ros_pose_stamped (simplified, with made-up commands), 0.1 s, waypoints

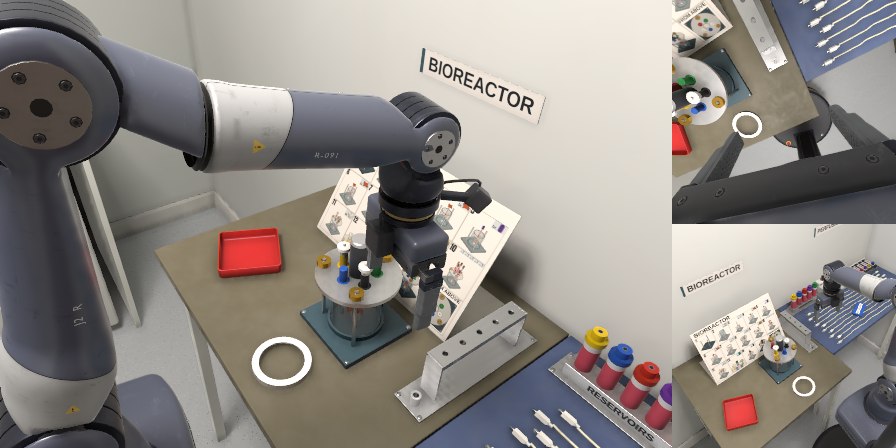R 468 9 315, 0 0 -100, 0 -100 0, 110. Base. Camera 189 -377 772, 35 72 -60, 91 -42 2
pose: {position: {x: 0.4680, y: 0.0092, z: 0.3146}, orientation: {x: -1.000, y: 0.000, z: 0.000, w: 0.000}}
gripper: {position: 0.1100}
base: {forward: 0.0000, left: 0.0000, turn_left: 0.000}

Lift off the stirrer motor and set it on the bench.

pose: {position: {x: 0.4697, y: 0.0128, z: 0.3146}, orientation: {x: -1.000, y: 0.000, z: 0.000, w: 0.000}}
base: {forward: 0.0244, left: 0.0753, turn_left: 0.000}
